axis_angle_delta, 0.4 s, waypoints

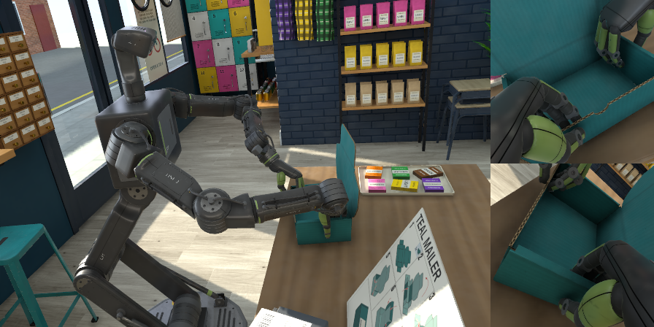R 574 -229 855, 0 6 -100, 14 99 6, 9, tips 16 36 123, 22 58 124, 4 61 125, -12 64 121, -28 65 109. L 480 -75 884, -3 -38 -93, -99 14 -3, 0, tips 19 -43 122, 22 -59 125, 4 -57 124, -12 -54 121, -27 -55 109. Base. Camera 454 -1209 1523, -9 91 -40, 99 4 -12

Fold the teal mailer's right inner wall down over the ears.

right position: 0.0 -0.1 -0.5; rotation: -0.73 0.43 -0.54 0.7; gripper: 0.0; thumb: 0.6 3.1 -1.5; index: -0.1 -1.1 -0.4; middle: 0.0 -0.5 -0.2; ring: 0.0 -0.3 -0.1; little: 0.0 -0.2 0.0
left position: 0.0 0.1 -0.2; rotation: 0.42 0.91 0.03 0.6; gripper: 0.6; thumb: 0.0 0.3 0.0; index: 0.0 -0.2 0.0; middle: 0.0 -0.2 0.0; ring: 0.0 -0.3 0.0; little: 0.0 -0.4 0.0
base: 0.0 0.0 0.0
